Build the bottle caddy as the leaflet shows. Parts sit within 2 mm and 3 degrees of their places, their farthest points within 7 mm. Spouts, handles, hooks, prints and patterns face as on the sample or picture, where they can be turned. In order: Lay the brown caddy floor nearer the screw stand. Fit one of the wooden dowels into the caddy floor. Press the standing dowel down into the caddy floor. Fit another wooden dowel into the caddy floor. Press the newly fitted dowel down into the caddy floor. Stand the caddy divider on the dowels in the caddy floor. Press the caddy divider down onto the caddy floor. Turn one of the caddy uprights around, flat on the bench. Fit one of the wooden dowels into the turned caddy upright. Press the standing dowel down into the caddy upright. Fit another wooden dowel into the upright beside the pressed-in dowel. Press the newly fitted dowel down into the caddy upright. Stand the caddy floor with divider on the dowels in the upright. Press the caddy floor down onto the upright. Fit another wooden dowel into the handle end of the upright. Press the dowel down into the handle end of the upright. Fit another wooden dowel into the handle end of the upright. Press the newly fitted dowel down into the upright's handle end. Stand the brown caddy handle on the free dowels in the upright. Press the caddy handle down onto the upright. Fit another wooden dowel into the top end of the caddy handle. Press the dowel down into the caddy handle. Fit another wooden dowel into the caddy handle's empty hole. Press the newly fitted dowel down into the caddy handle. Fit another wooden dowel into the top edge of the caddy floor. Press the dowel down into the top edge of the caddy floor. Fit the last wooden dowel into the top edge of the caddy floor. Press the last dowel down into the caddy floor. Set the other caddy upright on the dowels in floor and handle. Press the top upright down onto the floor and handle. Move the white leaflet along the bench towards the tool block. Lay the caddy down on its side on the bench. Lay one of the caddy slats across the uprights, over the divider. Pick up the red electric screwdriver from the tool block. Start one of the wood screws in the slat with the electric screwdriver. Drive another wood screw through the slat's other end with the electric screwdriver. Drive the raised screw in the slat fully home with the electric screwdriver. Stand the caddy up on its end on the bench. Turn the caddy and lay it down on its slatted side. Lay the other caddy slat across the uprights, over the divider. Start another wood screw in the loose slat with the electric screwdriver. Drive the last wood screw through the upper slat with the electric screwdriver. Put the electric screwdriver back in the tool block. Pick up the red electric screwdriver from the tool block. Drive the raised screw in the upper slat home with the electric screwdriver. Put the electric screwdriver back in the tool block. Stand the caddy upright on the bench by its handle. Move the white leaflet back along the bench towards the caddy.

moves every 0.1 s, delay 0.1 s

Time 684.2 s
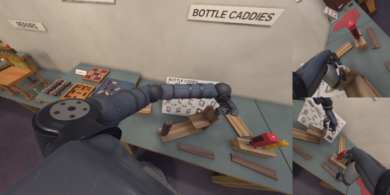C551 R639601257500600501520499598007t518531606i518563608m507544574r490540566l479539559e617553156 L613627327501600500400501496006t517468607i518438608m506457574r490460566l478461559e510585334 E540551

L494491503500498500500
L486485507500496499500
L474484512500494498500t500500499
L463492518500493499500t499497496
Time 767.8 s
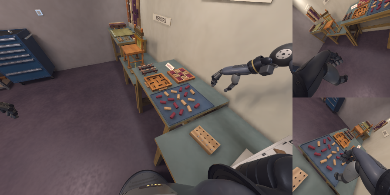C547 R599583352500600499434501575045t515516624i521576625m504576625r487578622l473580609e638550262 L365583301500600500471500404045t515483624i521423625m504423625r488423622l472421609e369537201 E488547

B500500543
L501500501 B500500537
B501500532
R501500500 B501500525
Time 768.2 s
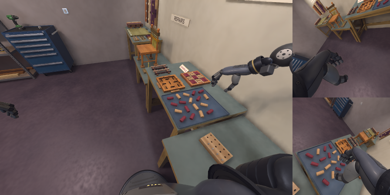C547 R599583352500600499434501575045t515516624i521576625m504576625r487578622l473580609e638550262 L365583301500600500471500404045t515483624i521423625m504423625r488423622l472421609e369537201 E488547

B500500520
B500500513
R501500498 L501499500 B500500507
R501500499 B497500502
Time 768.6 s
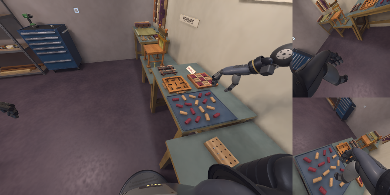C547 R600583352500600499434500575045t515516624i521576625m504576625r487578622l473580609e638550261 L365583301500600500471500404045t515483624i521423625m504423625r488423622l472421609e369537201 E488547

B487500500
B474500499
B461500499
B450500498
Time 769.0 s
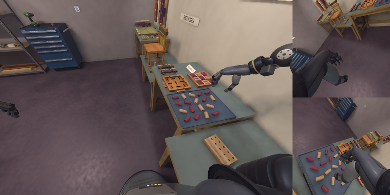C547 R600583352500600499434501575045t515516624i521576625m504576625r487578622l473580609e638550260 L365584301500600499471499404045t515483624i521423625m504423625r488423622l472421609e369537200 E488547

B442500498
B438500498
B437500499
B440500500
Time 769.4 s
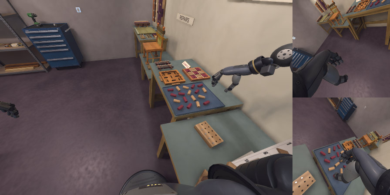C547 R600583352500600500434500575045t515516624i521576625m504576625r487578622l473580609e638550261 L365583301500600500471500404045t515483624i521423625m504423625r488423622l472421609e369538202 E488547

B445500500
B453500500
B464500500
B477500500
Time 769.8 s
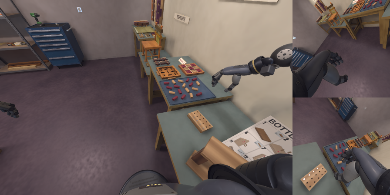C547 R600583352500600500434500575045t515516624i521576625m504576625r487578622l473580609e638550263 L365583302499600500471500404045t515483624i521423625m504423625r488423622l472421609e369538203 E488547

B490500499
B498500496
B501500489
B501500481
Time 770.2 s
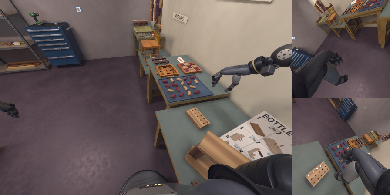C547 R600583352500600499434501575045t515516624i521576625m504576625r487578622l473580609e638550261 L365583301500600500471500404045t515483624i521423625m504423625r488423622l472421609e369537201 E488547

R502499498 L501499499 B500500472
B500500463
L501500500 B500500455
R501501500 B500500448
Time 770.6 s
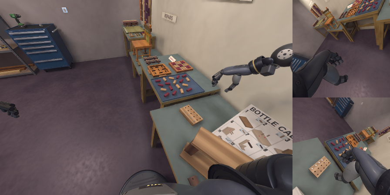C547 R600583352500600500434500575045t515516624i521576625m504576625r487578622l473580609e638550262 L365583302500600500471500404045t515483624i521423625m504423625r488423622l472421609e369538202 E488547

B500500442
L501500501 B500500436
L501499500 B500500430
R501500499500501500500 B500500426
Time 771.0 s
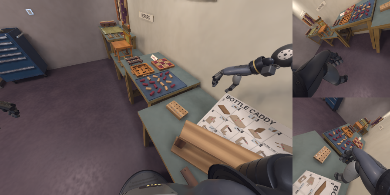C547 R600583352500600499434500575045t515516624i521576625m504576625r487578622l473580609e638550261 L365583302500600500471500404045t515483624i521423625m504423625r488423622l472421609e369538202 E488547

B500500422
B500500420
B500500417
L501500500 B500500416
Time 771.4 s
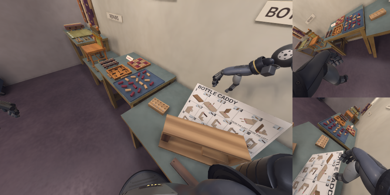C547 R600583352500600499435501576045t515516624i521576625m504576625r487578622l473580609e638550260 L365583302500600500471499404045t515483624i521423625m504423625r488423622l472421609e369538202 E488547

B500500416
B500500417
B500500418
B500500420
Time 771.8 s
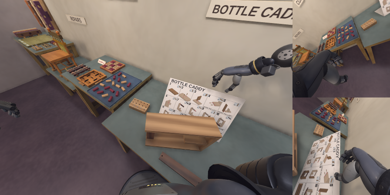C547 R600583352500600499435500576045t515516624i521576625m504576625r487578622l473580609e638550260 L366583302500600500471499404045t515483624i521423625m504423625r488423622l472421609e369538202 E488547

B500500424
B500500428
B500500433
L499500499 B500500439
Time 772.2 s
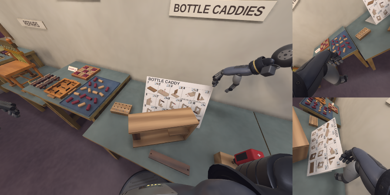C547 R600583352500600499435500576045t515516624i521576625m504576625r487578622l473580609e638550260 L366583302500600499471499404045t515483624i521423625m504423625r488423622l472421609e369538202 E488547

B500500446
R499499500 B500500453
B500500460
B500500467
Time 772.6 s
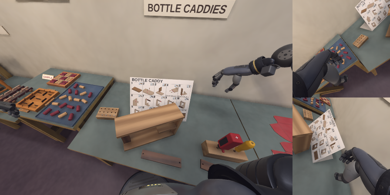C547 R600583352500600499435500576045t515516624i521576625m504576625r487578622l473580609e638550261 L365583302500600500471499404045t515483624i521423625m504423625r488423622l472421609e369538202 E488547

R499500500 L499500499 B500500476
B500500484
R498500501500499500500 L499500498
L499500499
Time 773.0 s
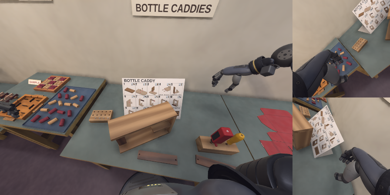C547 R600583352500600500434500576045t515516624i521576625m504576625r487578622l473580609e638550261 L365583301500600500471499404045t515483624i521423625m504423625r488423622l472421609e369538201 E488547

hold
hold
hold
R496500502500501500500t500502500i500497500m500498500r500497500l500499500
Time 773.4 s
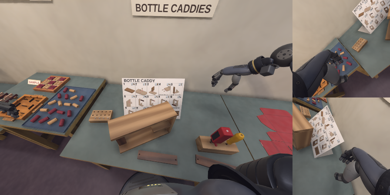C547 R600583352500600500434500575045t515516624i521576625m504576625r487578622l473580609e638550261 L365583301500600500471500404045t515483624i521423625m504423625r488423622l472421609e369538201 E488547

R490499505499502500500t500505500i500495500m500495500r500495500l500496500
R480498511497504499500i500495500r500495500
R472497516496507499500t500504500i500495500m500495500r500495500l500496500
R463497520496509499500t500504500i500497500l500496500
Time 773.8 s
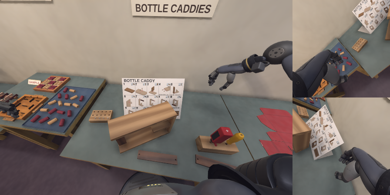C547 R592582356501600496439504579035t515521624i521571625m504571625r487572622l473576609e637550269 L365583301500600500471500404045t515483624i521423625m504423625r488423622l472421609e369538202 E488547

R458496523495510499500t500502500m500499500l500496500
R455496524495510498500t500511498i500494499m500497499
R455496525495510498500t500502500i500498500m500499500
R455496525495511499500t500508498i500496499m500497499
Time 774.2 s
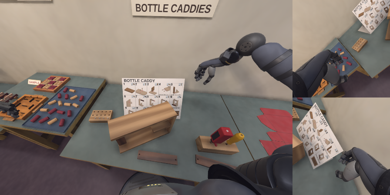C547 R574581366502599488451511587024t516528623i521566625m504568625r487570622l472572609e630550288 L365583301500600500471500404045t515483624i521423625m504423625r488423622l472421609e369538201 E488547

R455497525495511499500t499496501i500503501m500501501e471495546
R455497524495511498500e468494544
R455498524496511498500e465492541
R455499523496511499500
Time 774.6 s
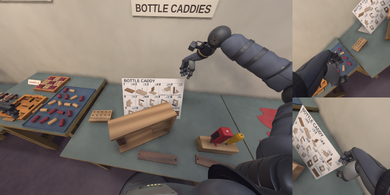C547 R554579376501598480467519592029t515525624i521568626m504569626r487570622l472572609e616548307 L365583301499600500471499404045t515483624i521423625m504423625r488423622l472421609e369538201 E488547

R455499522496511499500
R455502521496511499500
R454506519496511499500
R454509516497511498500
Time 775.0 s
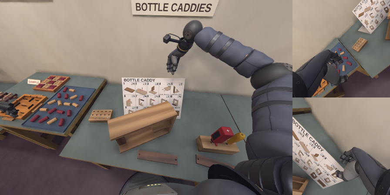C547 R535579385499596473483526595029t515525624i521569626m504569626r487570622l472572609e598545322 L365582301499600500471500404045t515483624i521423625m504423625r488423622l472421609e369538201 E488547

R455511514497511497500
R460512511498510496500
R467511509498508497500
R477508506499506498500
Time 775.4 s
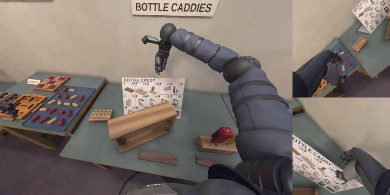C547 R518584390500595469498531595030t515525624i521569626m504569626r487570622l472572609e580545330 L365582301500600500471500404045t515483624i521423625m504423625r488423622l472421609e369538201 E488547

R486505503500504499500
R494503501
R499501500500500500500
hold
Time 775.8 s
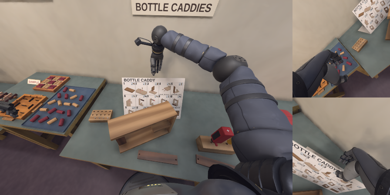C547 R513586391499595469501531595030t515525624i521569626m504569626r487570622l472572609e575545331 L365582301500600500471500404045t515483624i521423625m504423625r488423622l472421609e369538202 E488547

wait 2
R501503499
R501506497e503499500
R501512495
R501516493
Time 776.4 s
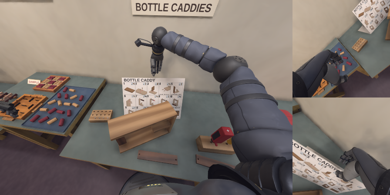C547 R514588390500595469501531595030t515525624i521569626m504569626r487570622l472572609e577546331 L365583301500600500471500404045t515483624i521423625m504423625r488423622l472421609e369537201 E488547

R501519493
R500518494
R500516495
R500511496
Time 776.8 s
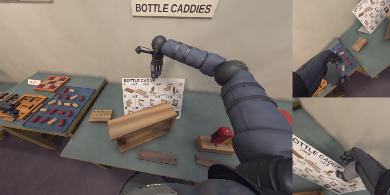C547 R514596387500595469501531595030t515525624i521569626m504569626r487570622l472572609e579550330 L365583301500600500471500404045t515483624i521423625m504423625r488423622l472421609e369538201 E488547

R500506498500501500500
R500502499
hold
hold
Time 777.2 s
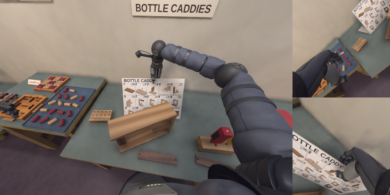C547 R514599386499595469502531595030t515525624i521569626m504569626r487570622l472572609e579551330 L365583301500600500471500404045t515483624i521423625m504423625r488423622l472421609e369538201 E488547

Rt500505500i500493500m500494500r500495500l500495500
hold
Rt500505500i500493499m500494499r500495500l500495500
Rt500504500i500493499m500494499r500495500l500495500
Rt500504500i500494500m500495500r500495500l500494500
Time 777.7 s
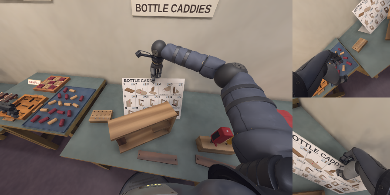C547 R514598386499595469502531595016t515530624i521560625m504562625r487564622l472566609e579551330 L365583301500600500471500404045t515483624i521423625m504423625r488423622l472421609e369538201 E488547

Rt500504500m500496500r500495500l500494500
Rt500504500i500495500m500495500r500495500l500494500
Rt500504500i500494500m500495500r500495500l500494500
Rt500505500m500495500r500494500l500494500
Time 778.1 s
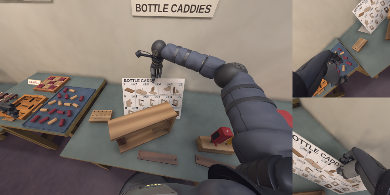C547 R514598387499595469502531595005t515535624i521555626m504556625r487558622l472558610e579551330 L365583301500600500471500404045t515483624i521423625m504423625r488423622l472421609e369538201 E488547

Rt500505500i500499499m500495500r500494500l500495500
Rt500505500r500495500
Rt501505498i500495498m500499499r500493500l501498499
Rt502513495i499490497m500498498r501497499l501498499
